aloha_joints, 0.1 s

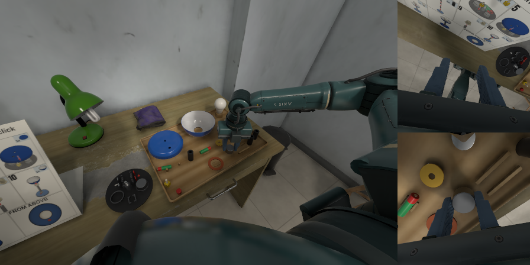R joints 89 61 -108 110 -97 73 -107, 415 -286 38, 0 0 -100, -38 -92 0, 33. L joints 106 72 -78 108 104 -113 62, 383 360 300, 1 0 -100, 39 -92 0, 42. Torso joints 322. Base. Head -22 45. Camera 105 -30 502, 66 -26 -71, -37 -93 0
[1.856, 1.262, -1.370, 1.888, 1.811, -1.979, 1.083, 0.38, 1.551, 1.072, -1.877, 1.925, -1.700, 1.269, -1.873, 0.30, 0.322, 0.000, 0.000, 0.000, -0.380, 0.784]

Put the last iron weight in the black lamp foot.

[1.856, 1.262, -1.370, 1.887, 1.811, -1.979, 1.082, 0.38, 1.611, 1.069, -1.831, 1.969, -1.644, 1.354, -1.842, 0.00, 0.322, 0.000, 0.000, 0.000, -0.379, 0.784]
